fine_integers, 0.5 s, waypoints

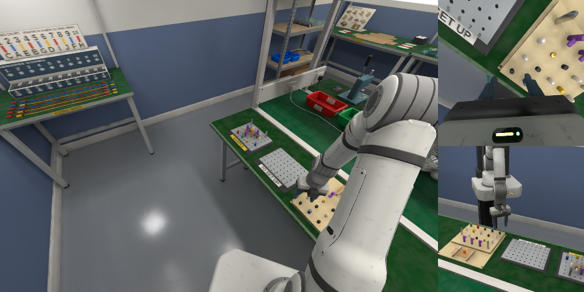R 484 -62 825, -1 0 -100, 8 -100 0, 59. Base. Camera 1 175 1551, 66 22 -72, 31 -95 0
48441,-6172,82463,-31362,-1180,168,5899,0,0,0

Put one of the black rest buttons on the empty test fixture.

48465,-6169,80875,-31365,-1174,163,2249,-10,0,0
